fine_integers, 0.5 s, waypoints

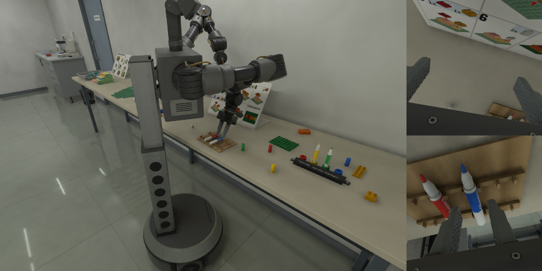R 258 -37 54, -41 -20 -89, 44 -90 0, 34. L 350 299 198, -1 0 -100, 57 -82 0, 110. Base. Camera -55 -1015 606, 19 86 -48, 97 -22 -2
25849,-3728,5359,28794,6690,-6939,3424,34985,29940,19817,-29961,-9412,167,11000,0,0,0

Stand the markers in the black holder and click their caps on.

24630,-4368,2635,28815,6699,-6906,3424,35015,29911,19827,-29989,-9388,96,11000,15,-1,-3
